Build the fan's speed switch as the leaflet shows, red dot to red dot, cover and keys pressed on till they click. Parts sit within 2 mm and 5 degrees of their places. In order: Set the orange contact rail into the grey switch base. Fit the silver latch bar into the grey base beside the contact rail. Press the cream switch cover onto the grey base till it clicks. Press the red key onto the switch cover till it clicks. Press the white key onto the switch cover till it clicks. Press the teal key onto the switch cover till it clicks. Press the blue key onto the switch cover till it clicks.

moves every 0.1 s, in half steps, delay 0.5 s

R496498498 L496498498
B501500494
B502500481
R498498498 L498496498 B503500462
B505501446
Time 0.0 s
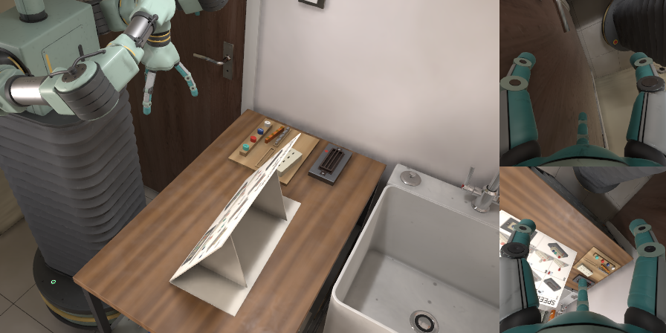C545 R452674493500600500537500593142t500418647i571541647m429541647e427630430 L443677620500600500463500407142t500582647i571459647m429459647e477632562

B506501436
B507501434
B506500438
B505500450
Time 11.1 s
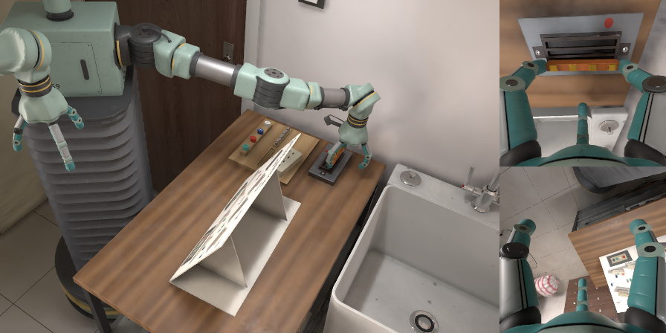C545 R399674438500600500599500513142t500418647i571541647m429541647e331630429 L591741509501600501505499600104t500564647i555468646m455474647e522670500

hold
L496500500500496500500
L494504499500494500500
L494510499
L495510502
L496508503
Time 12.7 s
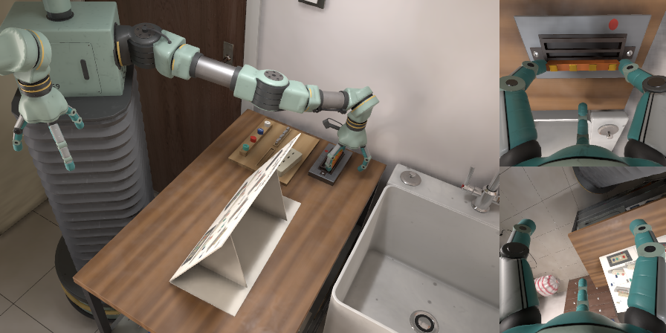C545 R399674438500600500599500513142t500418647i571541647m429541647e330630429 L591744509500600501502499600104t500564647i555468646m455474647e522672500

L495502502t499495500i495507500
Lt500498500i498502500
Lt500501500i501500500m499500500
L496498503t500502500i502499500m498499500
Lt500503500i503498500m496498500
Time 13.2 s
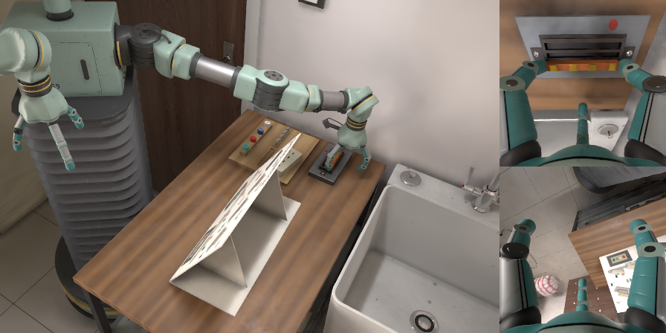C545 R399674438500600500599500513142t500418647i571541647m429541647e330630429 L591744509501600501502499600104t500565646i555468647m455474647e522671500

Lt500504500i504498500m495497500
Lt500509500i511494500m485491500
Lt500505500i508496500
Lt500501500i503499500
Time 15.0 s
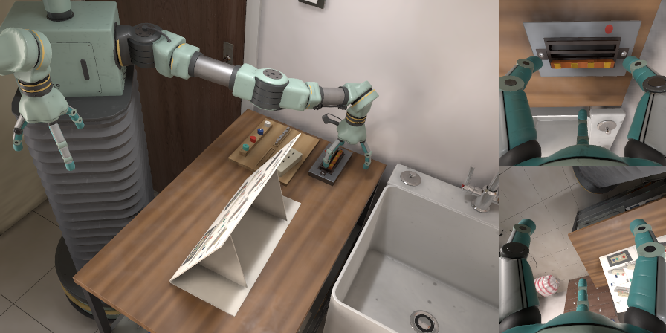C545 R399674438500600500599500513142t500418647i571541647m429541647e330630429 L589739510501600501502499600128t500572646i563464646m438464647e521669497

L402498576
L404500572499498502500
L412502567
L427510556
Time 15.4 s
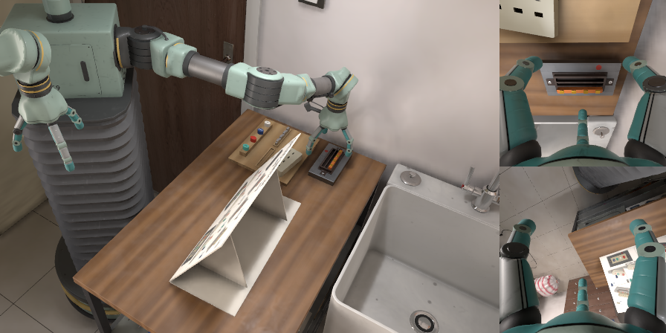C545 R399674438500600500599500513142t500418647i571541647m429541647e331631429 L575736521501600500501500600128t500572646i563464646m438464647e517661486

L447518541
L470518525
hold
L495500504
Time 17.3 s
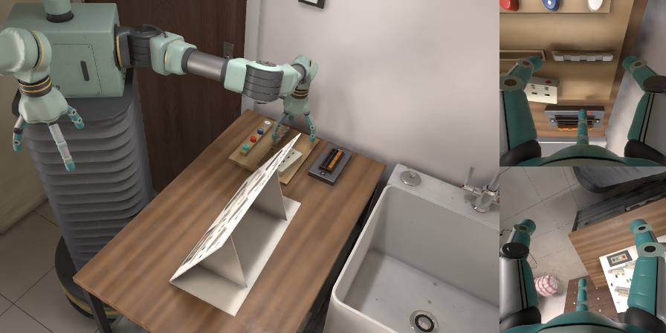C545 R399674438500600500599500513142t500418647i571541647m429541647e331630429 L550739540500600500500500600128t500572646i563464646m438464647e516655485

L496518503
hold
hold
Lt500496500i496503500m503502499
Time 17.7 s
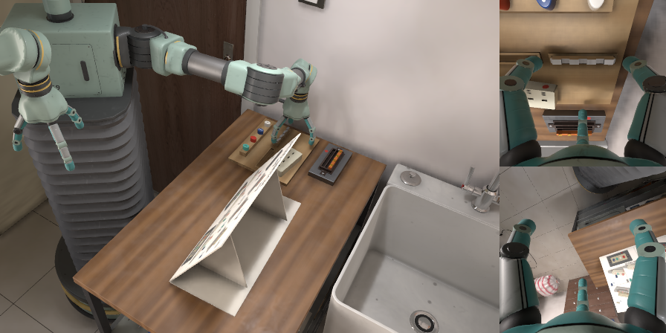C545 R399674438500600500599500513142t500418647i571541647m429541647e331630429 L550744540500600500500500600128t500572646i563464646m438464647e516658486

Lt500488500i489507500m510506500
Lm510506500
L497496501500500500500t500492500i489506500m511506500
Lt500503501i496503501m501501501
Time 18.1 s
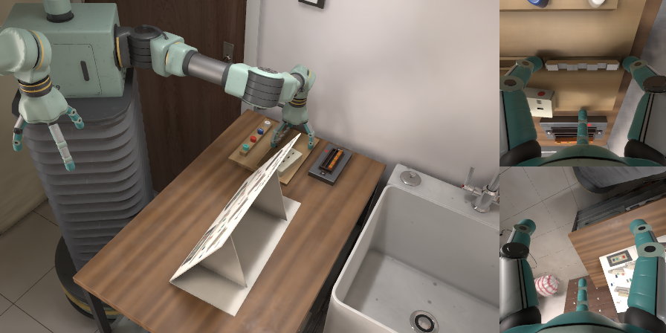C545 R399674438500600500599500513142t500418647i571541647m429541647e331630429 L550748540500600500501500600128t500572646i563463646m438464647e516660486

Lt500500502i493506502m503502501
Lt500498501
L496498503t500492501i491507501m507504500
L495498504t500491500
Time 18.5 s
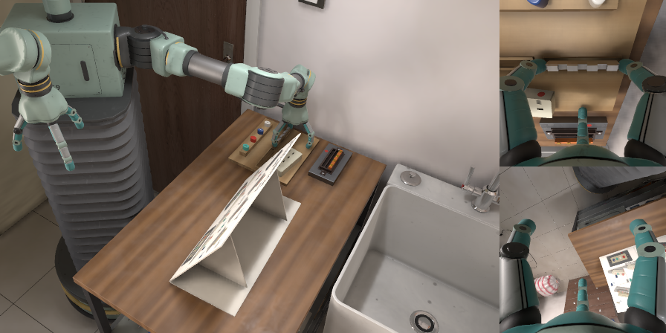C545 R399674438500600500599500513142t500418647i571541647m429541647e331630429 L550748540500600500501500600112t500564646i556467646m445469647e516660486

Li491507500
Lt500493500i492508500
Li492510500
hold
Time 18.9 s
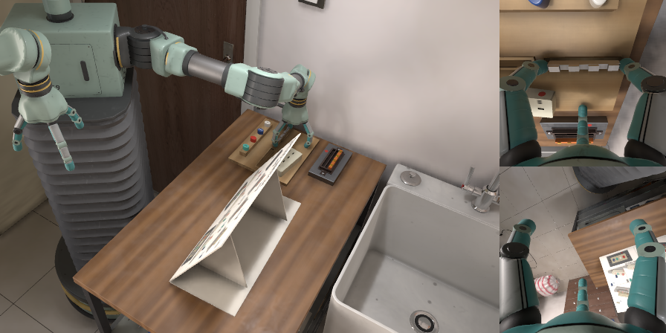C545 R399674438500600500599500513142t500418647i571541647m429541647e331630429 L550748540500600500501500600108t500566647i554468647m451472648e516660486

hold
L496478503
L500456500
L512432491i493510501
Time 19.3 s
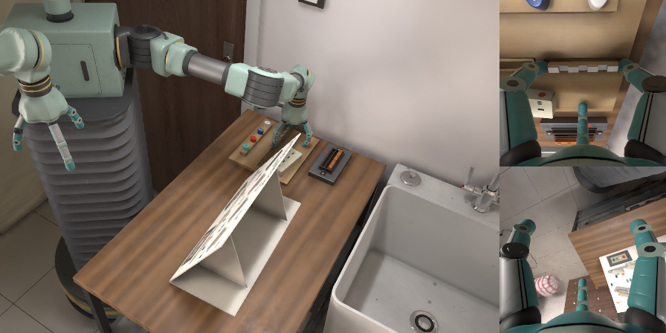C545 R399674438500600500599500513142t500418647i571541647m429541647e331630429 L549748540500600500501500600103t500565647i553467647m455474647e516660486

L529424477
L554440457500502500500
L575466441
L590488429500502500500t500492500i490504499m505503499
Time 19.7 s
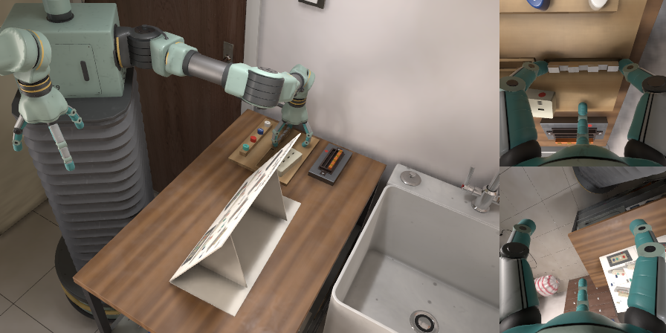C545 R399674438500600500599500513142t500418647i571541647m429541647e331630429 L549748540500600500501500600103t500565647i553467646m455474647e516660486

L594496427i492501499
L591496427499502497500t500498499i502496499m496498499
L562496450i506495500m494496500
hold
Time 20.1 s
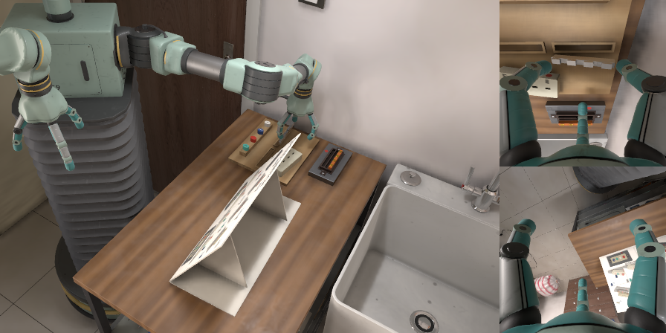C545 R399674438500600500599500513142t500418647i571541647m429541647e331630429 L554736537500600500501500600096t500561647i549474647m455474647e515655484

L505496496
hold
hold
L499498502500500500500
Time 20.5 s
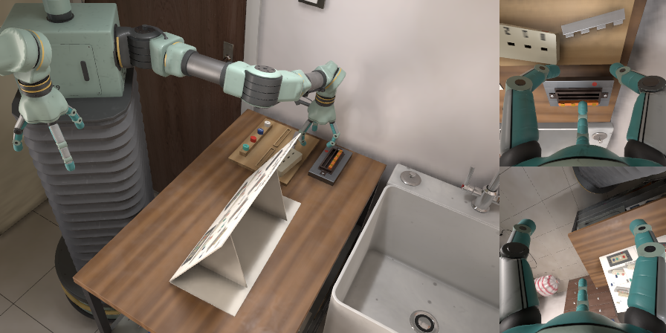C545 R399674438500600500599500513142t500418647i571541647m429541647e331630429 L570735524500600501502499600083t500554647i542476646m458476646e515658484

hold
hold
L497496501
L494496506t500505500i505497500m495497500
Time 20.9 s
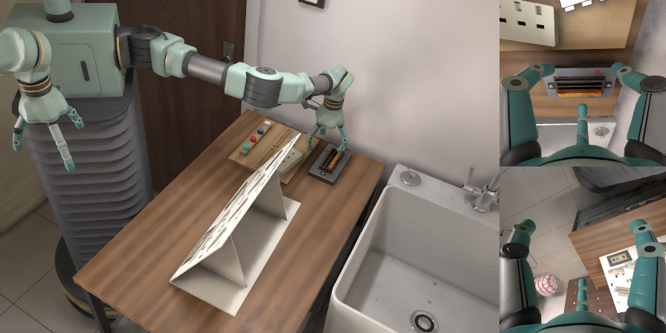C545 R399674438500600500599500513142t500418647i571541647m429541647e330630429 L574735521501600500503500600093t500555646i547473647m453473647e516660485

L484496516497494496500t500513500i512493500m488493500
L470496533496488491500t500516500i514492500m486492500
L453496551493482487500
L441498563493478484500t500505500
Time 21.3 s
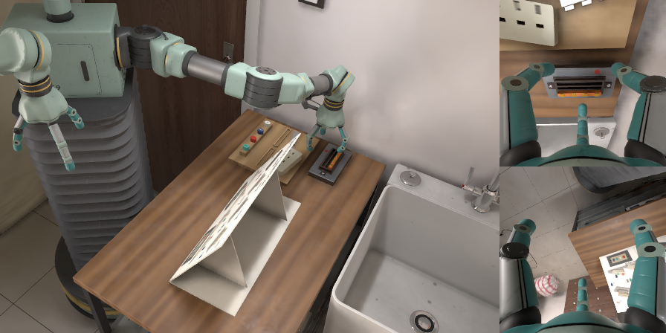C545 R399674438500600500599500513142t500418647i571541647m429541647e331630429 L574736521500600500503500600093t500555646i547473647m453473647e516660485

L436500569491476483500
L438504566491478483500
L452510553493482487500
L466514536495488493500
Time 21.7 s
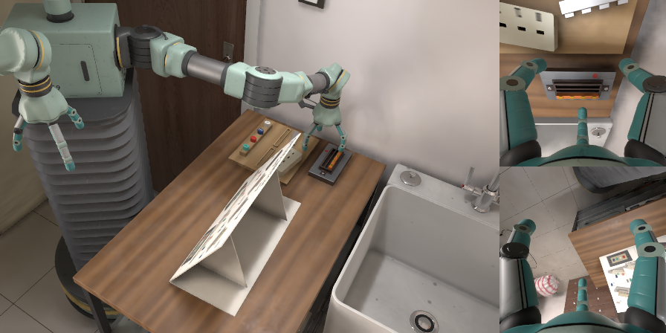C545 R399674438500600500599500513142t500418647i571541647m429541647e331630429 L571735525505600499497502600124t500571646i561465647m440465647e515658484

L483512518497494496500
hold
hold
L496496503
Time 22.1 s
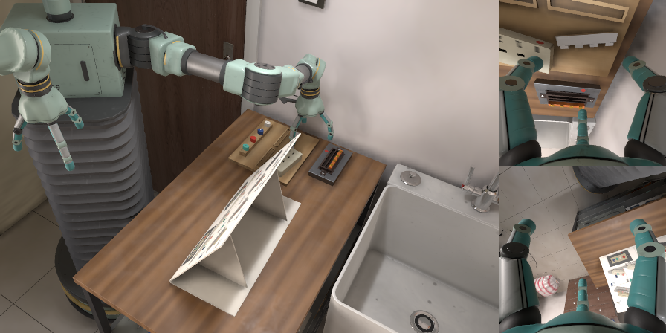C545 R399674438500600500599500513142t500418647i571541647m429541647e331630429 L561736536515599495485508599127t500572646i562464647m438464647e515656484

hold
L496500503
L499512502
L499524502500498500500
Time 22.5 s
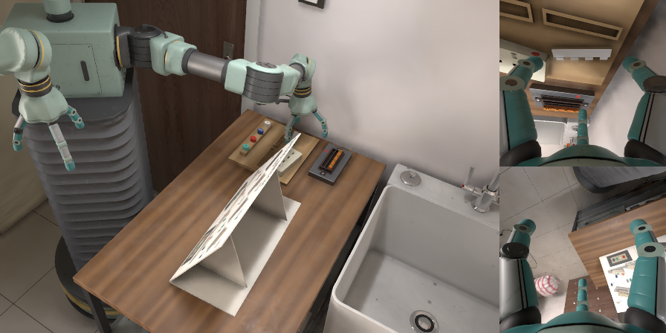C545 R399674438500600500599500513142t500418647i571541647m429541647e331630429 L559738538517598494482509598127t500572646i562464647m438464647e516656485

L499528502
L497526501
L497522501
L496520503
L498520503
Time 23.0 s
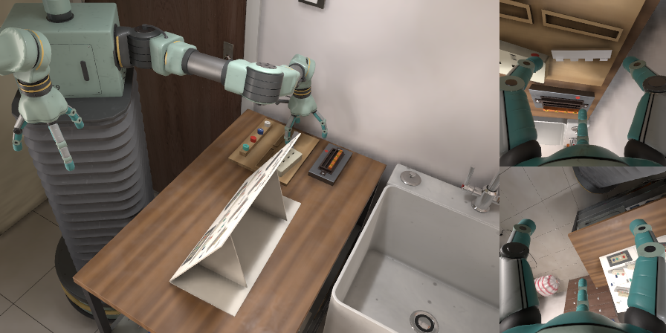C545 R399674438500600500599500513142t500418647i571541647m429541647e331630429 L559740538517598494482509598127t500572646i562464647m438464647e516657485

L498518503
hold
hold
L498500499
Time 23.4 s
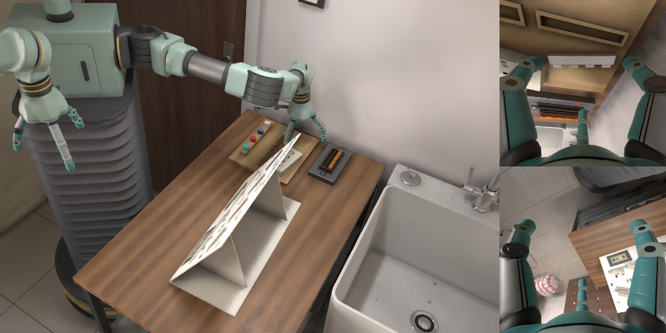C545 R399674438500600500599500513142t500418647i571541647m429541647e331630429 L559745538516598494481509598127t500572646i562464647m438464647e516660486

Lt500493500i495504500m505503500
Lt500486500i490507500m510506500
Li489507500m510506500
Li489507500m509506500
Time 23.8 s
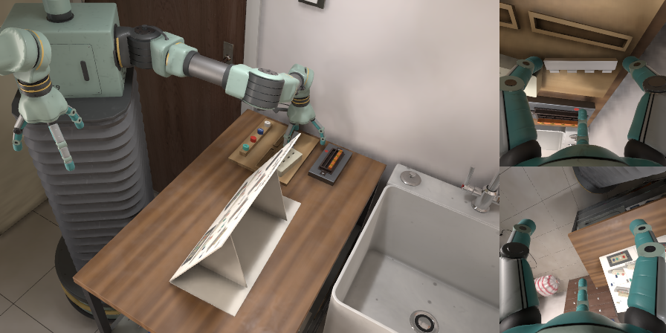C545 R399674438500600500599500513142t500418647i571541647m429541647e331630429 L559747539516598494481509598127t500572646i562463646m438464647e517662487

Lt500503501i496503501m501501500
Lt500500502i493506502m503502501
hold
Lt500492500i491508501m507504500
hold
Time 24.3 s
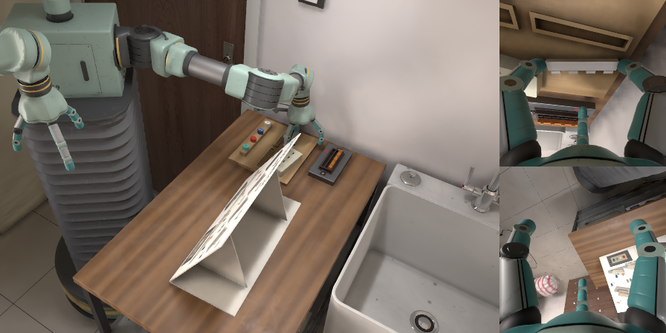C545 R399674438500600500599500513142t500418647i571541647m429541647e331630429 L559748538516599495481509598110t500563646i556466646m448470647e517662487

Lt500491499i491509500
Lt500493500m502501500
hold
L499494502
